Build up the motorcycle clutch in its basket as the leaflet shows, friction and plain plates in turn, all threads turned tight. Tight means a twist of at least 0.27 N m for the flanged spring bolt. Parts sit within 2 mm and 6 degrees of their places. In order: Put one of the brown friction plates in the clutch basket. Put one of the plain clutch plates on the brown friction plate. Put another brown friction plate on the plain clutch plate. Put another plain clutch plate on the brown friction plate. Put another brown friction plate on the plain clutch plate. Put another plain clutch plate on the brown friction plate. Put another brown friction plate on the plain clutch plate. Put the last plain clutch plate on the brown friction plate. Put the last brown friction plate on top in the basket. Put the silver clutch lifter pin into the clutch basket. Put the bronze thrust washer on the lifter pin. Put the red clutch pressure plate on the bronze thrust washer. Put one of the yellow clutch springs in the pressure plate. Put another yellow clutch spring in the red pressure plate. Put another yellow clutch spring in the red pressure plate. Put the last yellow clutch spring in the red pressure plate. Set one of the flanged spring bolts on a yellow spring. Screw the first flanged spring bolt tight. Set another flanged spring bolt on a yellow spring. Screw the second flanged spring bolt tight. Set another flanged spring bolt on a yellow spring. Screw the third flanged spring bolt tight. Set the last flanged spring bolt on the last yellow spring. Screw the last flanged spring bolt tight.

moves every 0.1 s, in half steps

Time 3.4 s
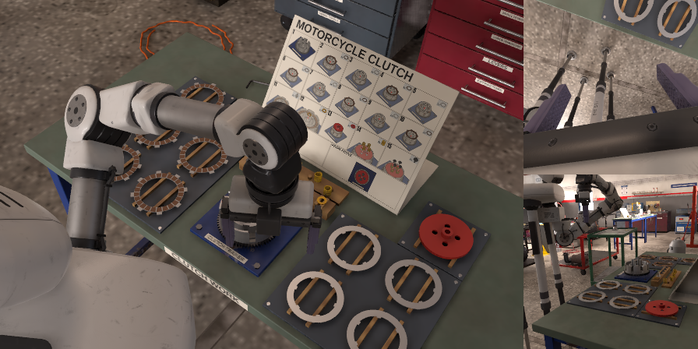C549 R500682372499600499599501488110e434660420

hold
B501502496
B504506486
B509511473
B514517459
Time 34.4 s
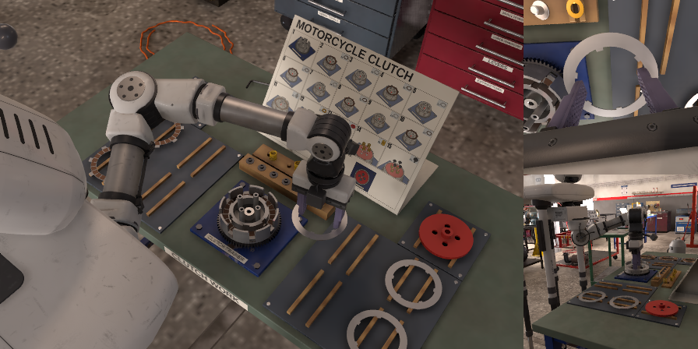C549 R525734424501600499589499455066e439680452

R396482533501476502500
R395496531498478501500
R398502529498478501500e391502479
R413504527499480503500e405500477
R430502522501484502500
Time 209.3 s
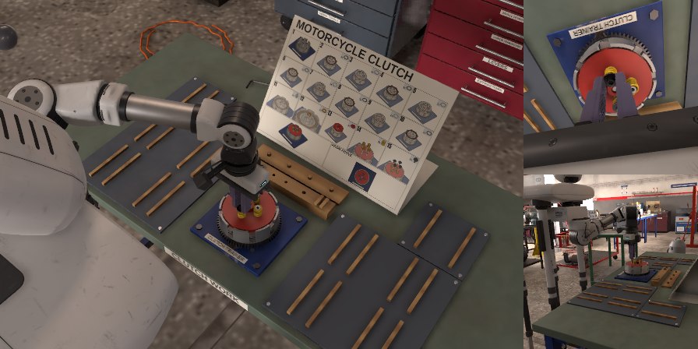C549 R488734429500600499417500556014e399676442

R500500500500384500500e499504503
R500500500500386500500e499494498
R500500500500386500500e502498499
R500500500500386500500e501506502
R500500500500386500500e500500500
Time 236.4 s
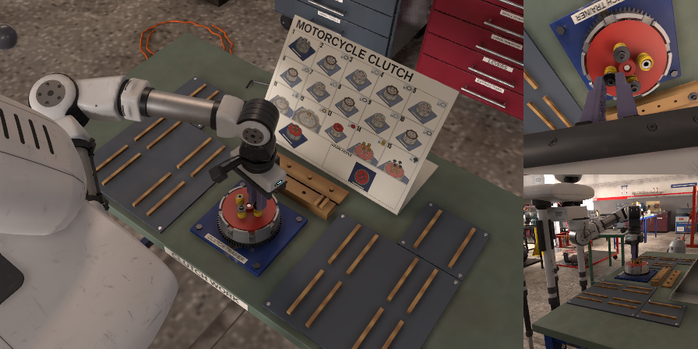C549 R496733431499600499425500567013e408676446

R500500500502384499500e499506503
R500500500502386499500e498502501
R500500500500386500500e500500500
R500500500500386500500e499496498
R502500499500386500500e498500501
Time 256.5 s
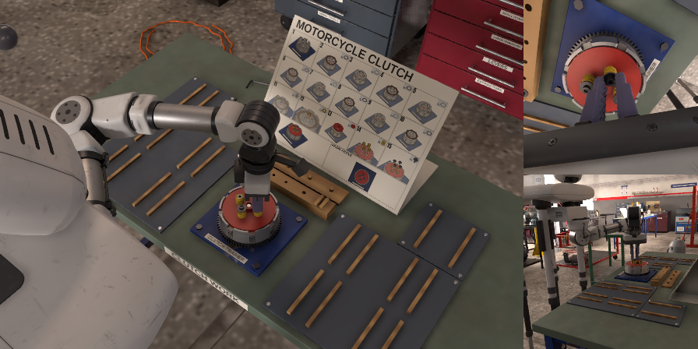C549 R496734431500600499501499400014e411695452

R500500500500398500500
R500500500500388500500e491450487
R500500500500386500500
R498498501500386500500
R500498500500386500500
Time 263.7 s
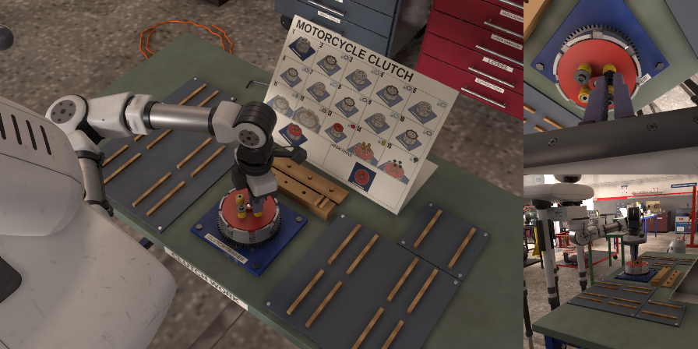C549 R495735430500600498536498407008e410694451

R506500504499502498510
R508498503499502498505
hold
R503500501
hold
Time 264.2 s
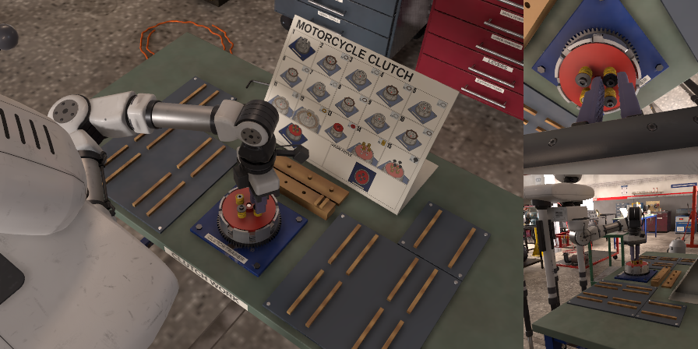C549 R496734431500600498536498407015e410694451

hold
R500498500
R500484500
R500470500e498462492
R500464500e497442486
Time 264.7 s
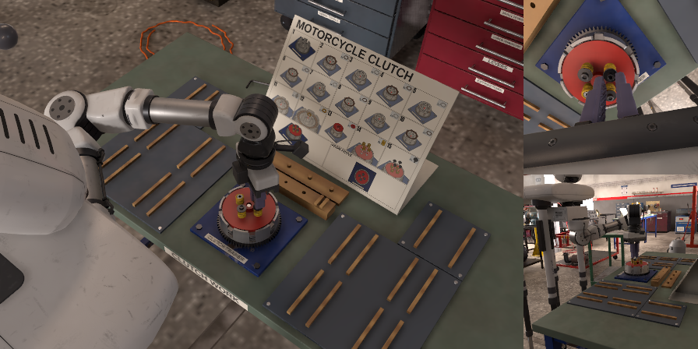C549 R496730431501600498536498407013e410691451

R499466503500494500506e495452487
R497480521500468500500
R493496544500438500500
R490504555498420501500
R489504557499414503500
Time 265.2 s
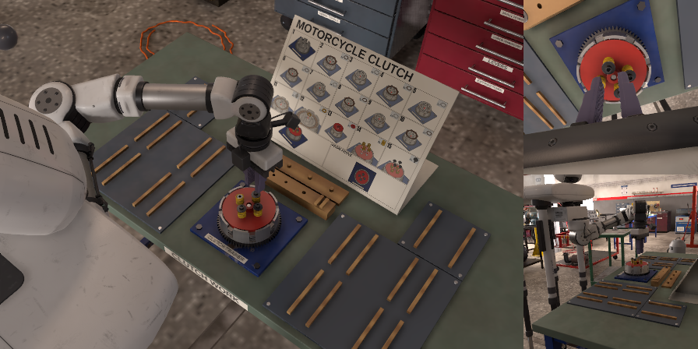C549 R495727439501600497573498432019e406682447

R490506559501412502500e483470484
R489506562503412501500e485470483
R490508559500412500500e488474486
R492512558500412500500
R496516558501412502500e502506504
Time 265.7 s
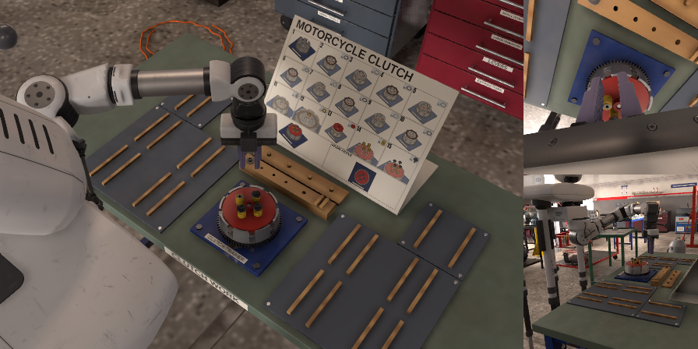C549 R492729455501600498600500507019e403675444

R497520555501412502500e505520509
R499526555500412500500e505512506
R499528555503412501500
R500528554503412501500
R500530552501412502500
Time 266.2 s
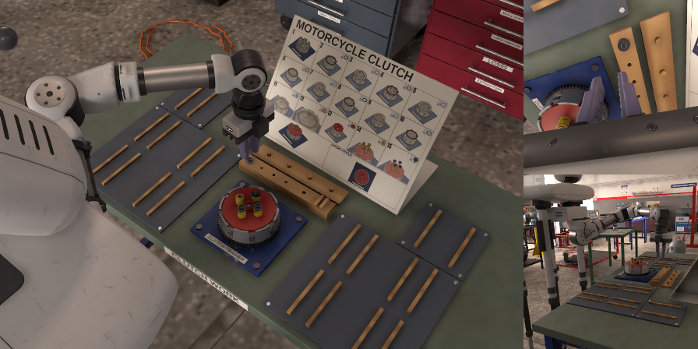C549 R492736470500600499564501577019e405677445

R499534547500412500500
R500540540502414499500
R500538527503428501500
R500532513503448501500
R499518503500472500500
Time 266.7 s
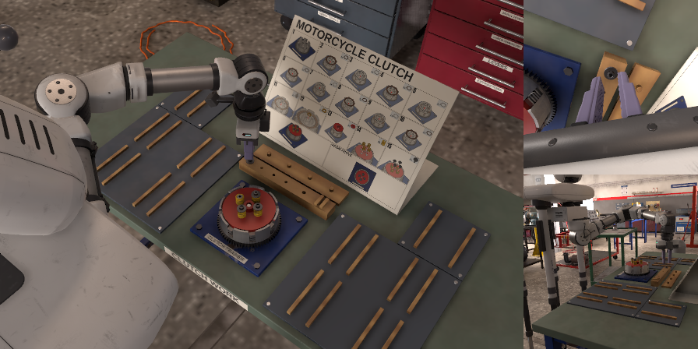C549 R492745477500600499506501600019e409677447

R500506500
hold
hold
R502510499
R504518498
R504522498
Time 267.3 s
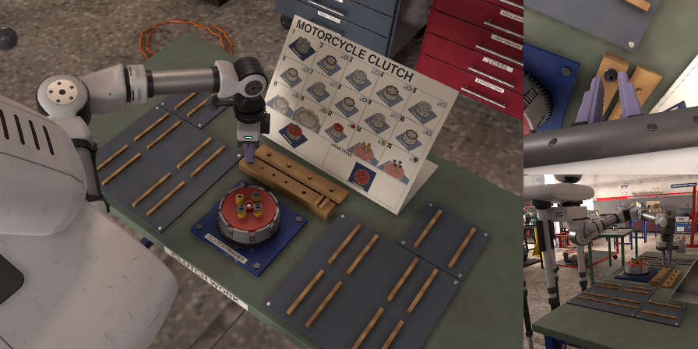C549 R493747477500600498505502600019e409678447

R502518499
R500514500
R500510500
hold
hold
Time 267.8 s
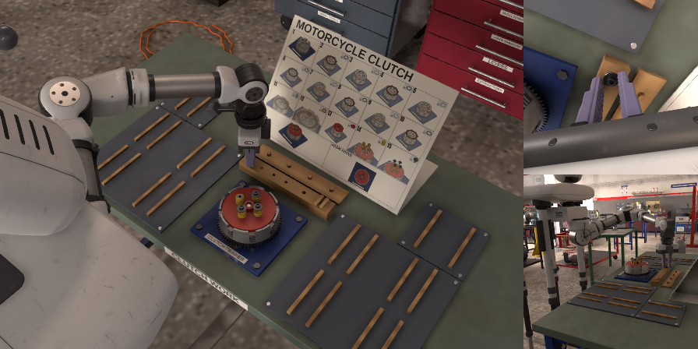C549 R493751477500600499505501600019e409680448

R498500501500500500480
hold
hold
hold
hold
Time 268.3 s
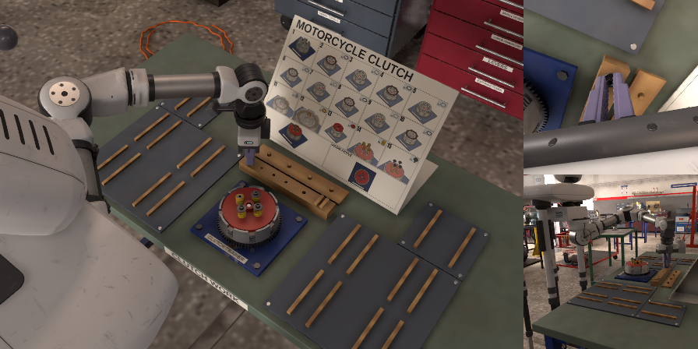C549 R493750477500600499505501600008e409680448

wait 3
R500490500
R500478500
R500464500
R502454499500494500500e496494497
R501450493500466500500e494496496
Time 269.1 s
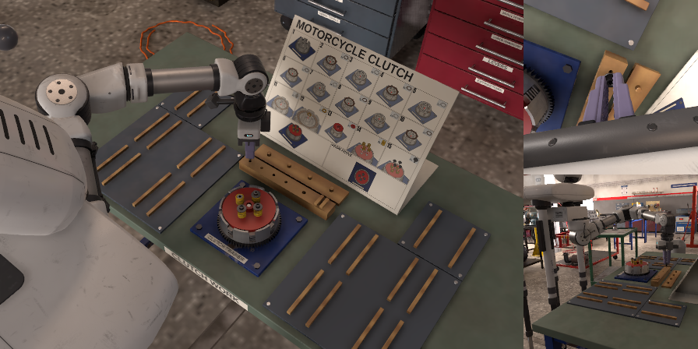C549 R493744477500600499503501600008e409677447

R500454482500438500500e491508500
R500456473500422500500e491496496
R500458469500416500500e491498496
R499460462500414500500e491488491
R499466458500414500500e489490492
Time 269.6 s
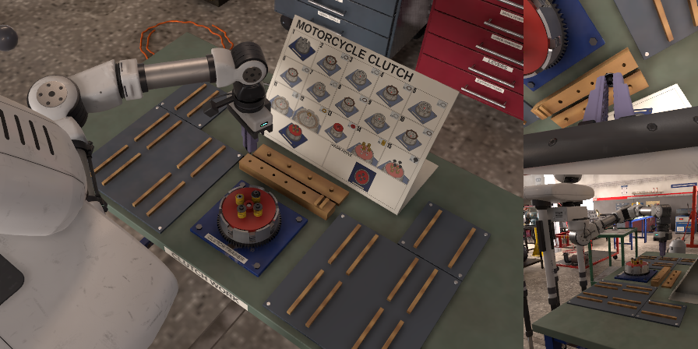C549 R493732470500600499440501580008e406677445

R496474453500414500500e487490491
R494484449500414500500e484490490
R492494448500412500500e483500493
R489500447500412500500e483502493
R489504447500414500500e482510496
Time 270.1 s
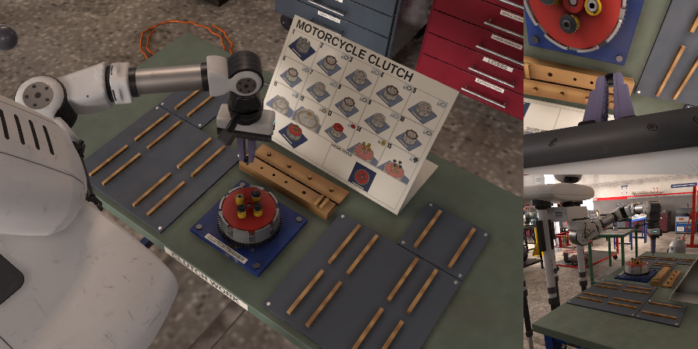C549 R491728456500600499401500514008e402675443

R489506447500414500500e485498492
R491506446497414499500e487504496
R491506446497414499500e486500494
R491506451500422500500e488490490
R492504457500432500500e494502496
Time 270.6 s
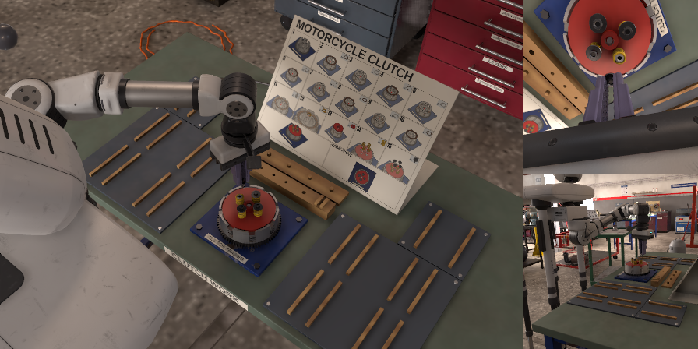C549 R488730443500600499419500442008e398675441

R493502470500448500500e494510501
R495502482498466501500
R497502490498484501500
R500500496
hold
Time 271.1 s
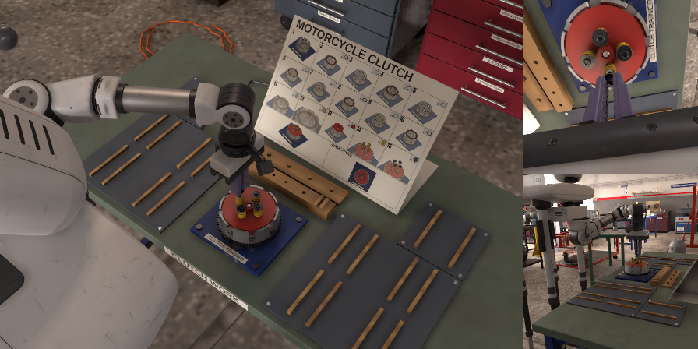C549 R487730438500600499438499422008e397675441

hold
R500504500
R502506499
R502506499
R501506502
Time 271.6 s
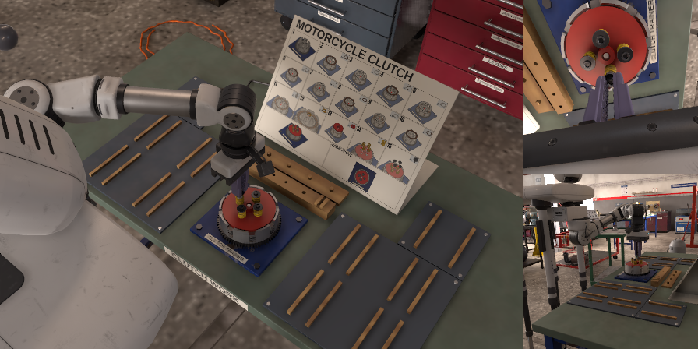C549 R487731438500600499438499422008e397675441

R500508500
R500510500
R500510500
R500510500
R500508500
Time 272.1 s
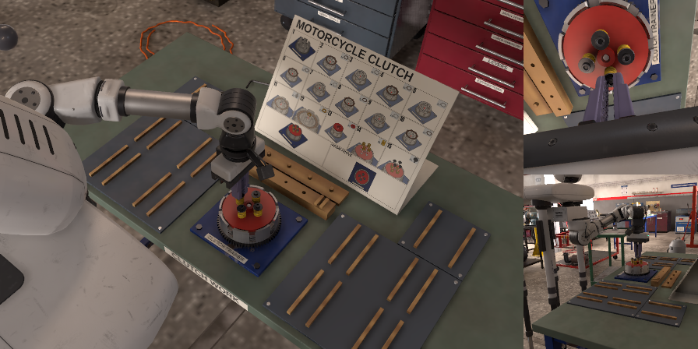C549 R487734438500600499438499422008e397676441

hold
R500504500
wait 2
R502504499500544500500
R502504499500588500500
R502504499500608500500e501552520
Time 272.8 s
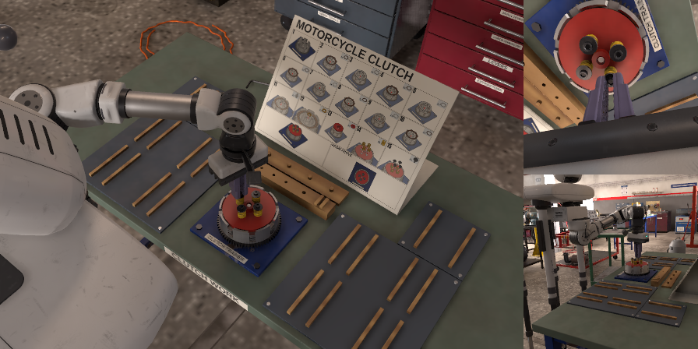C549 R487734438500600499412499452008e397680443

R502504499499610498500
R502504499499612498500
R502504499500612500500
R499504498500610500500e505516504
R499504498500610500500
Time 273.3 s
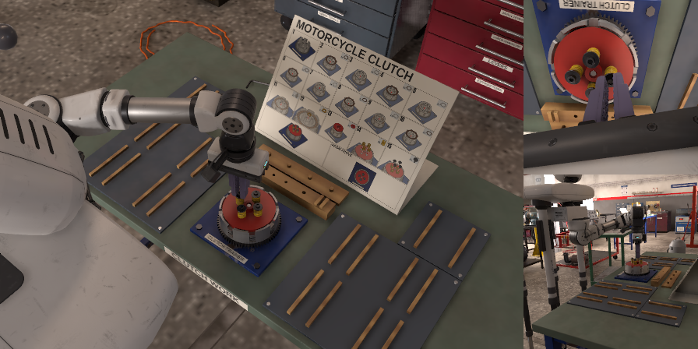C549 R487734438500600499412500548008e398689446

R499504498500612500500e500504500
R499504498500612500500e499498498
R499504498498612501500e500500500
R500504500499612503500e500496500
R499504498501610502500
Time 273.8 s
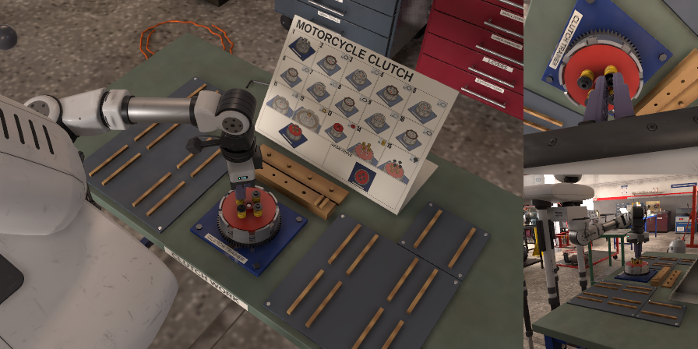C549 R487734438500600499493501600008e398689446

R500504500500610500500e503504501
R500504500500612500500e500502500
R500504500500612500500e503504501
R500504500500610500500e502498499
R500504500500610500500
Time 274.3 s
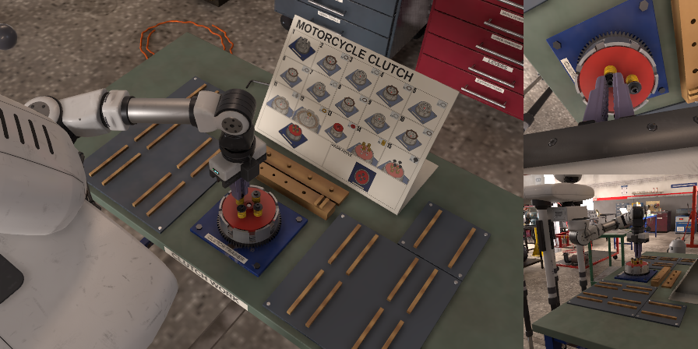C549 R487734438501600499580500560008e398690446

R500504500501612502500e499492498
R500504500501612502500
R500504500500610500500e499496498
R500504500500610500500e499496498
R500504500500612500500e500502500
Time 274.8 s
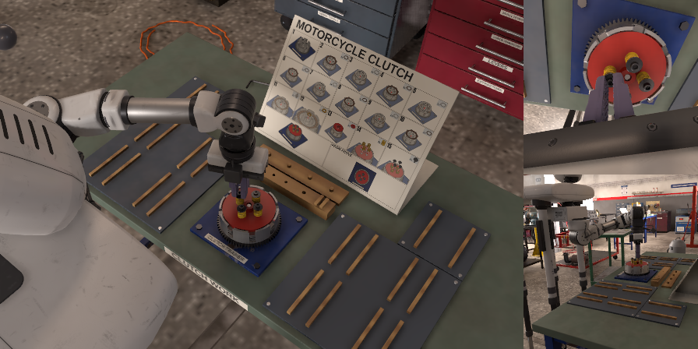C549 R487734438500600499594499466008e398689446

R500504500501612502500e500498500
R500504500501610502500
R500504500500610500500
R502504499500612500500
R502504499500604500510
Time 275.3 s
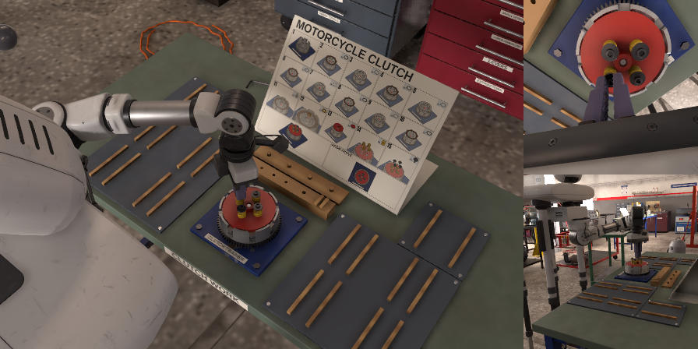C549 R487734438500600499522499402008e399695448

R502504499500566500505
R502504499500526500500
hold
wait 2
R500502500
R500500500
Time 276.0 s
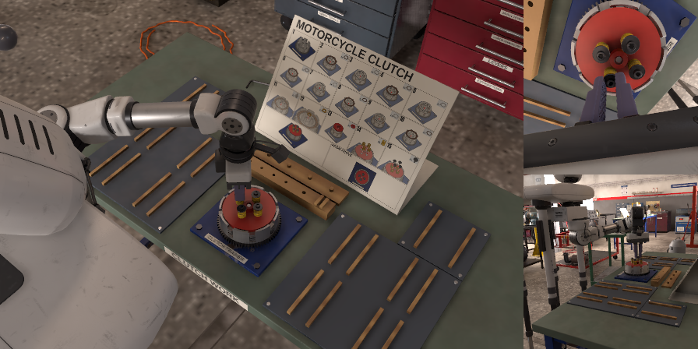C549 R487734438500600499502499400013e400697448

R500498500500492500500
R500496500500454500500e493476495
R500498500500412500500
R500498500500390500500
R500500500499386498500
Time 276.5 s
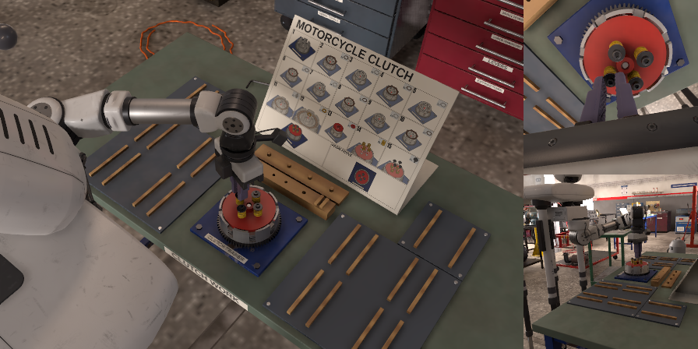C549 R487734438500600499561500421013e399691447

R500500500499386498500e492454484
R500500500500386500500
R500498500500386500500
R500500500499386498500
R500500500499386498500
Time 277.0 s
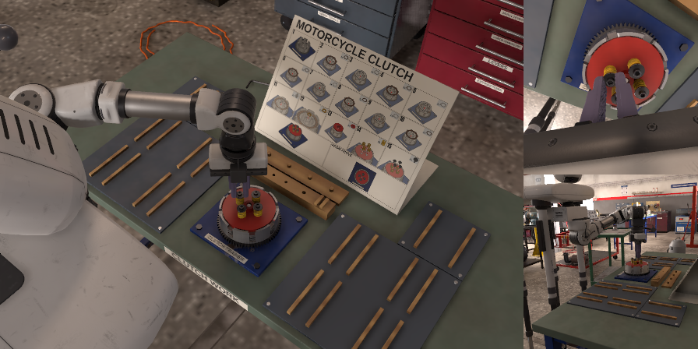C549 R487734438500600499599500513013e397679443

R500500500500386500500e496482493
R500500500500386500500e498492496
R500500500499386498500e500502500
R500500500500386500500e499496498
R500500500500386500500e498502501
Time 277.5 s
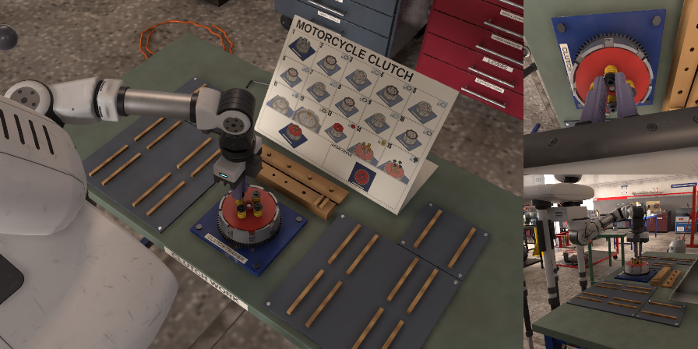C549 R487734438500600499539501592013e397676441

R500500500500386500500e499506503
R500500500500384500500e499504503
R500500500500384500500e498502501
R500500500500386500500e499498498
R500500500500386500500e497500499
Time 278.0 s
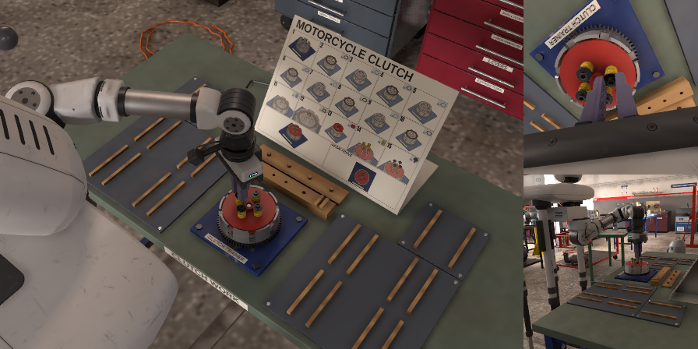C549 R487734438500600499440501580013e397677442

R500500500500386500500e499496498
R500500500502386499500e498500501
R500500500502386499500e499496498
R500500500500386500500e499506503
R500500500499386498500e499498498
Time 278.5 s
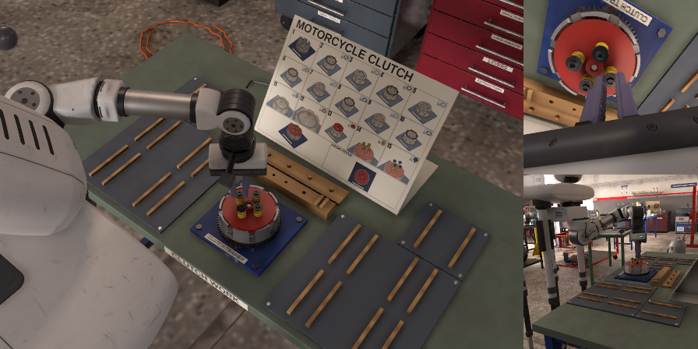C549 R487734438500600499401500489013e397677441

R500500500499386498500e501506502
R500500500500384500500e501492497
R500500500500384500500
R500500500500394500500
R500498500500432500500
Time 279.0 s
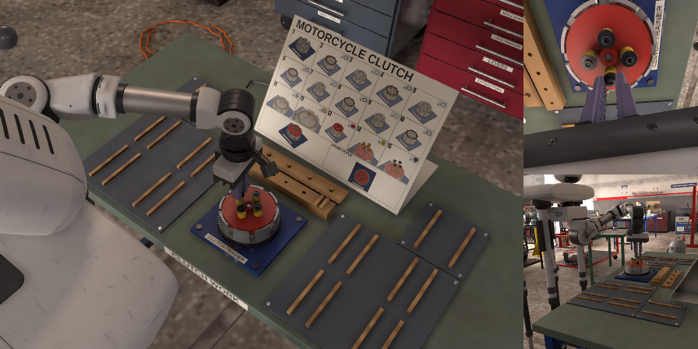C549 R487734438500600500455500411013e397671439

R500500500
hold
hold
R500500500500500500487
hold
hold
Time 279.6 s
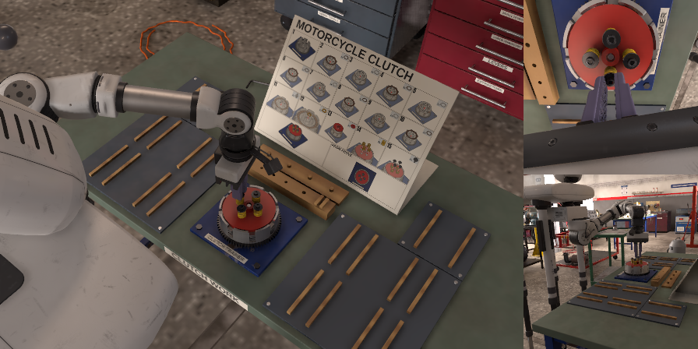C549 R487734438500600499459499409009e397669438

hold
R500500500500508500500
R500500500500546500500
R500500500500588500500e499546521
R500500500500610500500
